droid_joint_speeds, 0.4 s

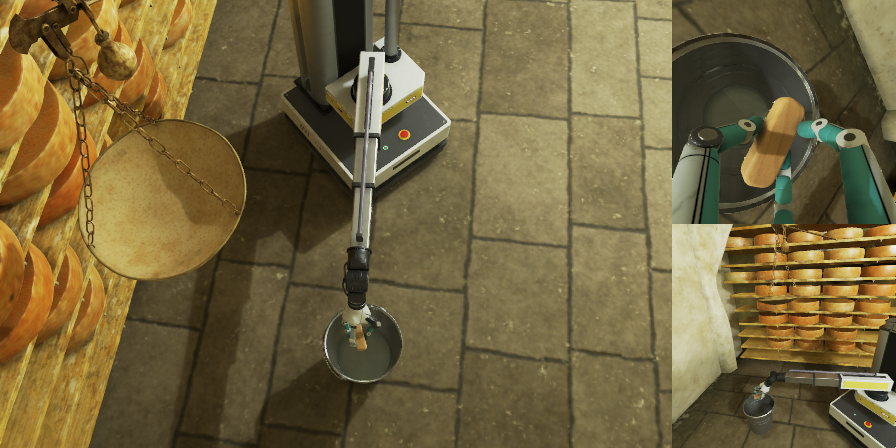R joints 41 170 199 0 -56 69, 765 -622 329, 43 -37 -83, -39 -90 20, 37, tips 0 -34 147, 21 14 145, -19 11 145. Torso joints 52. Camera 1155 -863 2384, -35 20 -92, 60 80 -5

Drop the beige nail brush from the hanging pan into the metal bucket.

[0.00, -0.002, -0.003, 0.00, 0.03, 0.00, 0.84, 0.000, 0.000, 0.000, 0.000, 0.000, 0.000, 0.000, 0.000, 0.000, -0.051]
